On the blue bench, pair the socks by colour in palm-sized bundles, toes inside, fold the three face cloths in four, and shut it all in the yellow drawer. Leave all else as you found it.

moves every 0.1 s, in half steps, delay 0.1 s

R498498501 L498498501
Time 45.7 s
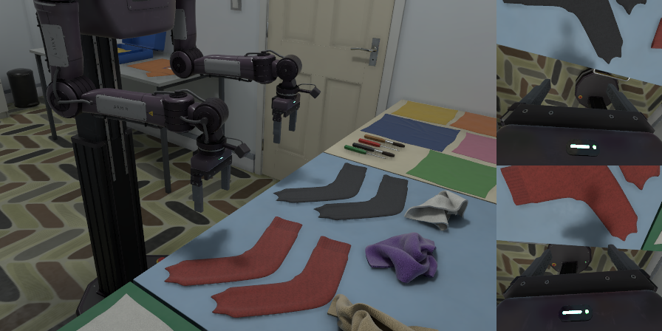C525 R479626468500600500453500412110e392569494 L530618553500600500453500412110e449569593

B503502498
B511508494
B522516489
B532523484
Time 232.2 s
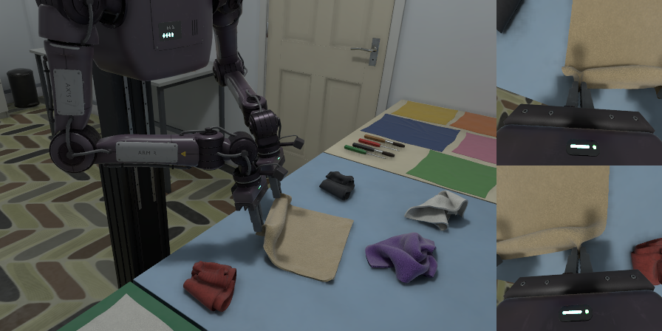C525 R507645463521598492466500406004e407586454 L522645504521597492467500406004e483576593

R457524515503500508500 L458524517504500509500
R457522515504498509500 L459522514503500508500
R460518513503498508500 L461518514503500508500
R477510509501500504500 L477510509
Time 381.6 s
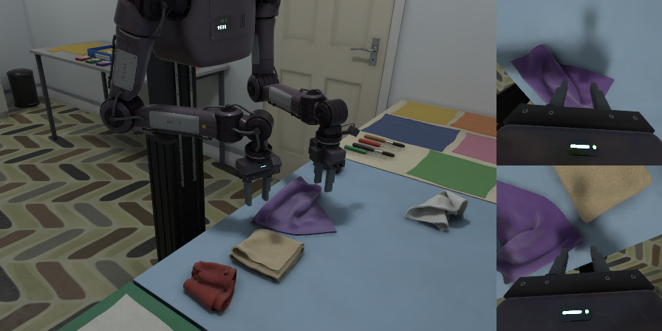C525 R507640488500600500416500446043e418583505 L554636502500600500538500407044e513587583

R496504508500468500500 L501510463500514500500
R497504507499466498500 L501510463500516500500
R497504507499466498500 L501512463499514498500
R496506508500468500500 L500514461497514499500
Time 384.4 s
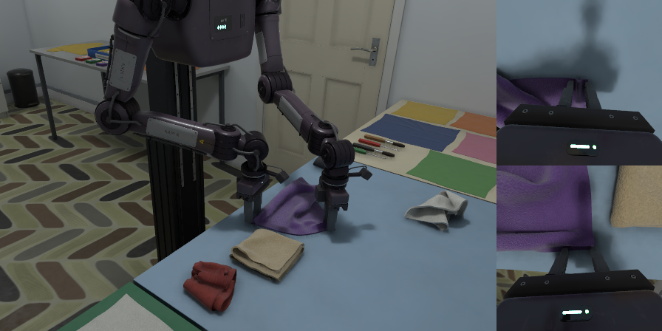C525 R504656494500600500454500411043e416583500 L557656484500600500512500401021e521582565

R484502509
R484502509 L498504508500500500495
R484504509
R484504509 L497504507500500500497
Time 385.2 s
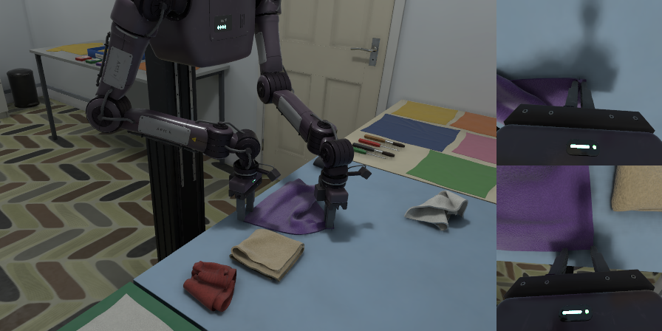C525 R499656496500600500454500411043e411581500 L557656485500600499512499401006e520582566

hold
L497504507
hold
hold
R497494502500504500500
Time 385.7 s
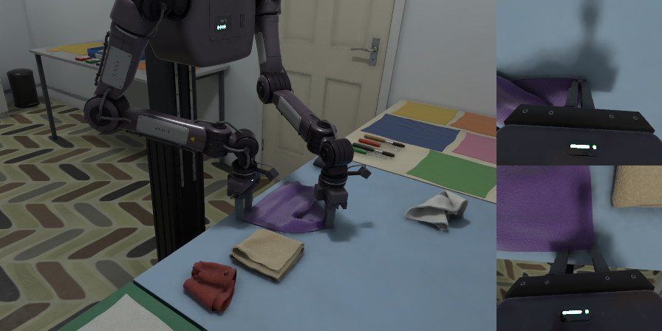C525 R498656497501600500454500411043e410581499 L557656485500600499512499401006e520582566

R498486501500506500500
R509488492498504501500
R517496486
R513508491
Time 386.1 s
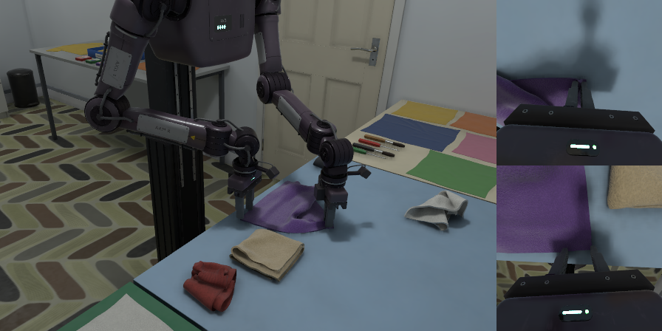C525 R500654495500600500451500413043e411581500 L557656485500600499512499401006e520582567

R506516498500500500495
R499512503
R499504503500500500490
R501506504
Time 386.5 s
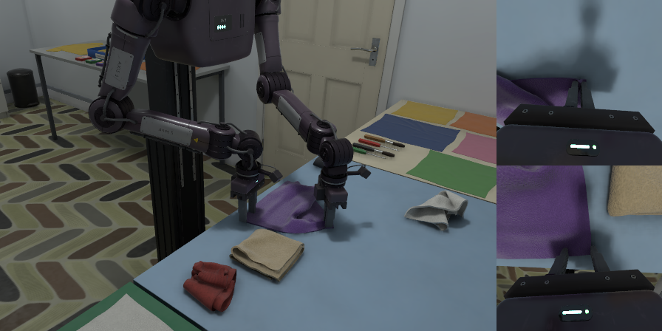C525 R501656494500600500451500413043e413582500 L557656485500600499512499401006e520582567

R499506506500500500490
R498506504500502500490
R498506504
R498506504499500503497
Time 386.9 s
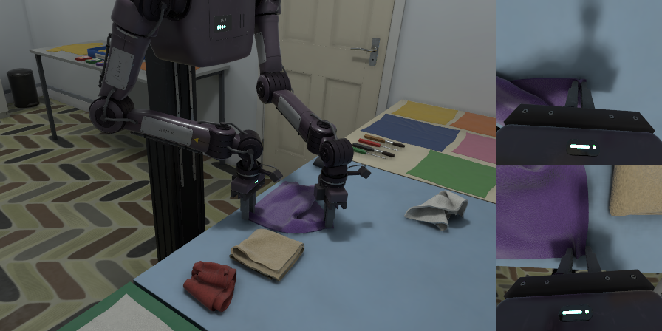C525 R501656495501600500450501413023e413582500 L557656485500600499512499401006e520582566

R499506506499500503490
hold
R498506504500500500496
hold
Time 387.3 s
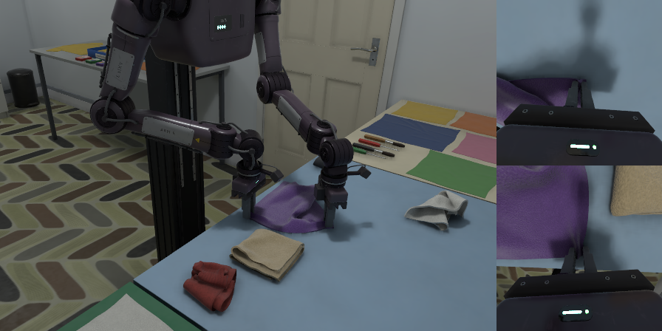C525 R502656496500600500450500413011e414582500 L557656485500600500512499401006e520582566

R498506504500500500495
R499506506
hold
R499506506
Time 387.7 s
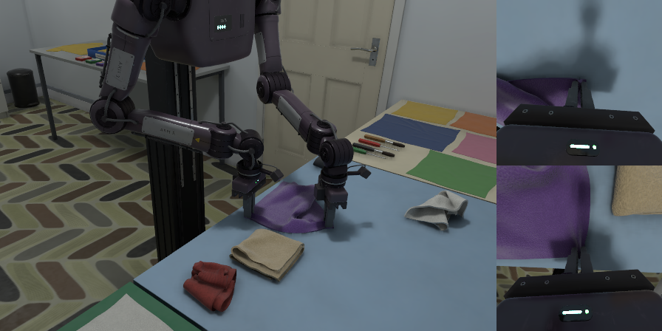C525 R502656496501600500450501413005e414582500 L557656485500600500512500401006e520582566

hold
R499506506498500501490
hold
hold
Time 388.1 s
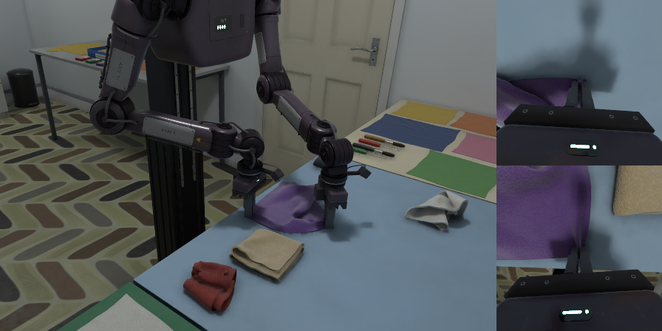C525 R502656496500600499450500413004e414582499 L557656485500600500512500401006e520582566

hold
R502482496500496500500 L504482502500498500500
R508458490499492498500 L511458502498496497500
R514444485495484493500 L518446502494492495500
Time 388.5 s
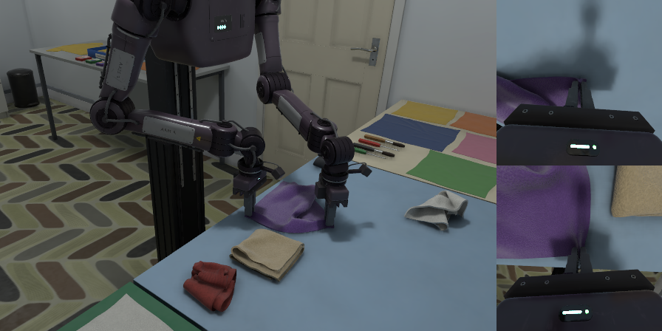C525 R503653495501600499452500412004e414582499 L558653485501600499513499401005e520583567

R518442480492474491500 L523444506493486493500
R522444473490472492500 L531444510492484491500
R526446468490472492500 L535446515492484491500
R526448468490472492500 L536448517492484491500
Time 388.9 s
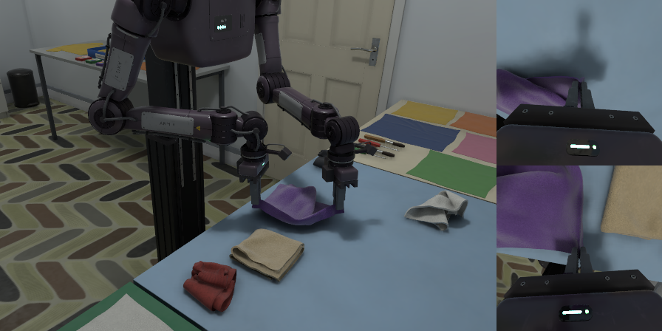C525 R507641490507600494469496405004e414582498 L564641487507600494523492403005e520584571

R526452468490472492500 L533452516492484491500
R526456470491472494500e528510512 L528456517493486493500
R524460471491474497500e533510513 L525460515494486495500
R524462471490474500500e531510506 L522464514492486496500
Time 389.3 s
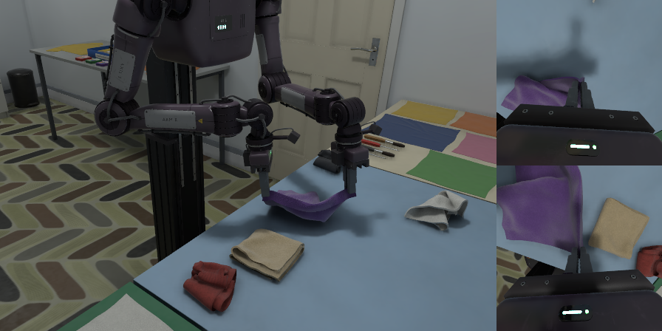C525 R513630483514598489489491401004e417583499 L571630490514598489534485407005e521585576

R524466471490474500500e528508502 L522466514492486496500
R524468474491474497500e528508502 L520466515492486496500
R524468474489476495500e529506500 L519468514492486496500
R525468473489476498500e532506500 L516468513494486495500
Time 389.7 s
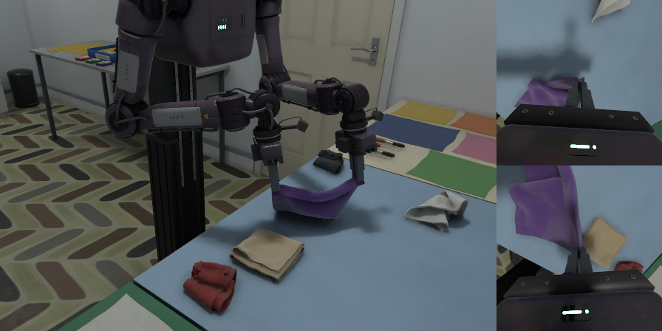C525 R519623476518597485509483402003e423585500 L576623493518597485543478412005e522585579

R525468473489474498500 L518468512494486495500
R528468474491474497500 L518468512492486496500
R531466474491474497500 L516466513492486496500
R532464476487476499500 L516466513492486496500
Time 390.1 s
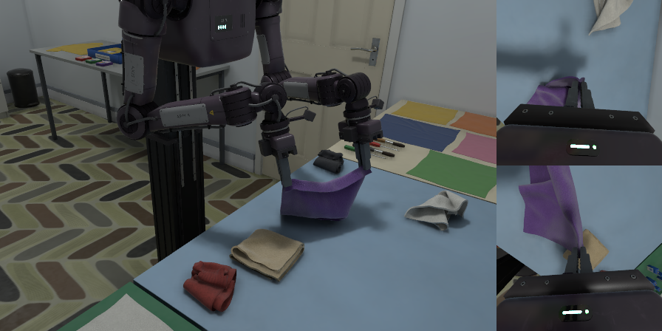C525 R526616470524596482527476407003e430586501 L580616495524595482551472419005e524585582

R534462475486476500500 L516464513491486497500
R535464473487476499500e535502481 L515464511491486497500
R537464472486476497500 L515462511489488495500
R537462472486476497500 L514462510489488495500
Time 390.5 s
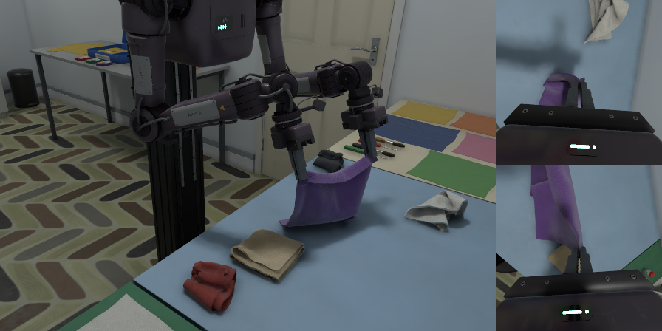C525 R534608464528593478543467416003e438587498 L584608498528593478558465427005e525585584

R536462475487476499500 L511462509491486497500e502500503
R535462476487476499500 L513462508491486497500
R535460476486476497500 L513462508491488497500
R534462479487480499500 L513462505492490496500
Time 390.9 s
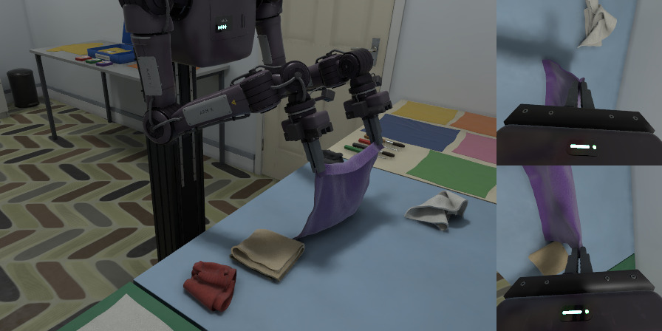C525 R542600458533591474557459429003e448586495 L587600500533591474564458436005e525585586

R532462480490484500500 L512462504492492496500
R529462482490486500500 L512462504493492497500
R529460485489488498500 L514462503493492497500
R530460487489488498500 L513462501493492497500
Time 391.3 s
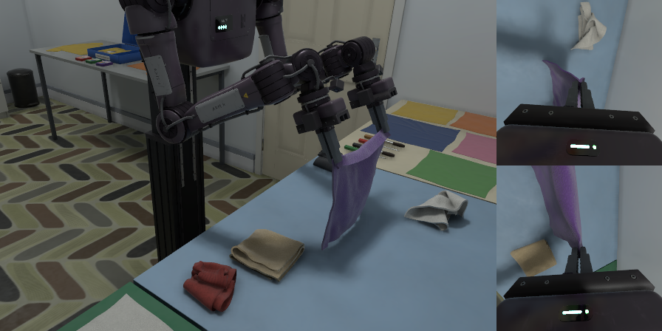C525 R550592453537588471565453440003e456585493 L590592500537588471567453443005e528584586

R528464488492488498500 L511464498493494497500
R515478494494492499500 L506478498496496498500
R503492501
hold
